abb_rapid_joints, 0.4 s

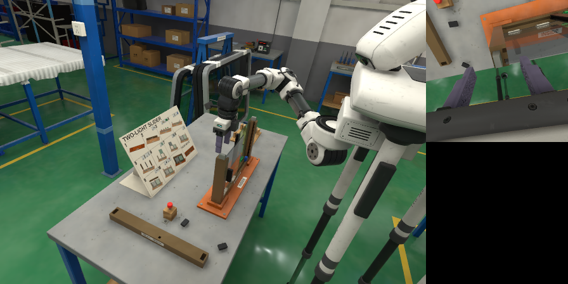R joints 50 111 -71 123 -62 93 77, 585 114 321, 0 0 -100, 2 -100 0, 66. Torso joints 687. Base. Camera 305 825 804, 35 -77 -53, -88 -46 9
MoveAbsJ [49.7,111.0,-70.9,123.4,-62.1,93.0,77.0], vmax, fine, tool0;
g_MoveTo 65.8;
Set_torso [687.1];
Set_base [0.0,0.0,0.0];

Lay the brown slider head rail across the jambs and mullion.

MoveAbsJ [49.5,111.1,-70.9,123.3,-62.1,93.0,77.0], vmax, fine, tool0;
Set_base [-3.2,17.4,0.0];
